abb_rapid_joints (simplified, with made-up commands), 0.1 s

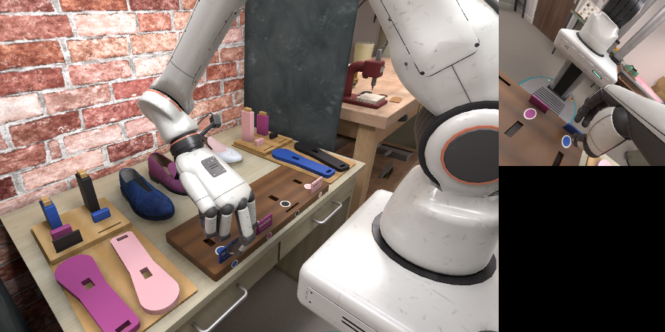R joints -19 29 115 -13 87 162, 377 144 74, -2 5 -100, -100 -6 2, 23, tips 21 45 177, 34 88 178, 8 90 178, -14 57 85, -31 57 77. Torso joints 508. Base. Camera 28 453 495, 60 -64 -48, -73 -68 0
MoveAbsJ [-19.4,28.6,114.8,-12.7,87.1,162.0], v10, fine, tool0;
g_MoveTo 23.1;
Set_thumb [21.0,44.5,176.6];
Set_index [34.0,88.3,177.7];
Set_middle [8.5,89.6,177.6];
Set_ring [-13.7,57.3,84.5];
Set_little [-30.9,56.6,77.0];
Set_torso [508.1];
Set_base [0.0,0.0,0.0];

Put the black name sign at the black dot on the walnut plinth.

MoveAbsJ [-25.2,29.5,110.5,-23.0,93.4,152.9], v500, fine, tool0;
g_MoveTo 28.2;
Set_thumb [21.3,41.5,176.9];
Set_index [34.1,91.3,177.7];
Set_middle [8.4,91.2,177.7];
Set_ring [-14.3,57.4,89.9];
Set_little [-30.5,57.1,79.5];
Set_base [-0.1,-0.1,0.0];
